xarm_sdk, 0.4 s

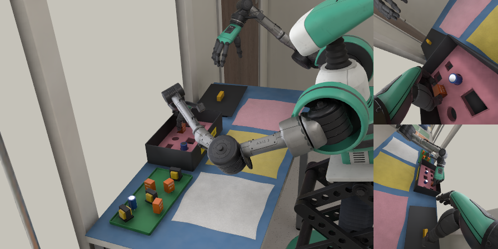R 518 -296 222, 0 0 -100, 41 91 0, 96, tips 15 -12 123, 21 106 124, 4 106 125, -13 107 122, -28 104 102. L 629 -17 52, 26 -2 -96, 1 100 -2, 12, tips 14 -28 124, 15 -66 125, 6 -45 63, -10 -43 56, -22 -42 51. Base. Camera -8 1250 849, 38 -78 -49, -92 -39 -8
right.set_servo_cartesian([517.5, -296.4, 222.0, 179.9, 0.1, 155.8])
right.set_gripper_position(850)
right.move_thumb(14.9, -12.0, 123.1)
right.move_index(21.1, 105.6, 124.2)
right.move_middle(4.0, 106.3, 125.3)
right.move_ring(-12.5, 106.7, 121.6)
right.move_little(-28.1, 104.4, 102.2)
left.set_servo_cartesian([629.3, -16.8, 51.9, -178.7, 15.2, 179.6])
left.set_gripper_position(108)
left.move_thumb(14.5, -27.9, 123.8)
left.move_index(14.9, -65.7, 125.0)
left.move_middle(6.4, -44.7, 62.6)
left.move_ring(-9.8, -42.9, 56.1)
left.move_little(-21.8, -42.2, 50.6)
base.move(0.0, 0.0, 0.0)

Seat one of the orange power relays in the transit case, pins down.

right.set_servo_cartesian([517.4, -296.3, 222.1, 179.9, 0.1, 155.8])
left.set_servo_cartesian([629.5, -16.8, 43.9, -178.7, 15.2, 179.6])
left.set_gripper_position(0)
left.move_thumb(15.3, -41.0, 120.0)
left.move_index(17.5, -53.1, 122.0)
left.move_middle(6.4, -44.7, 62.5)
left.move_ring(-9.9, -43.1, 56.1)
left.move_little(-21.5, -42.2, 50.5)
base.move(0.2, 0.2, 0.0)
